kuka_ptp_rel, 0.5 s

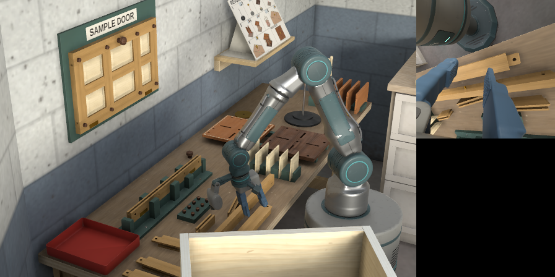R joints -40 18 127 -7 48 84, 321 212 86, -11 -21 -97, 60 76 -24, 54. Torso joints 55. Base. Camera -448 2036 1310, 41 -81 -43, -89 -45 0

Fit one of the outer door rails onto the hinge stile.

PTP_REL {A1 5.41, A2 -4.47, A3 5.15, A4 5.34, A5 -10.39, A6 30.64}
